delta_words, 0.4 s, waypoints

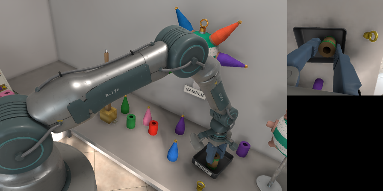R 336 742 619, 3 100 -4, -88 1 -48, 43. Base. Camera 799, 4 57 82, 100 -7 0

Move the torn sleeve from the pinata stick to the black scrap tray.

R down 1 open 15 B500500500
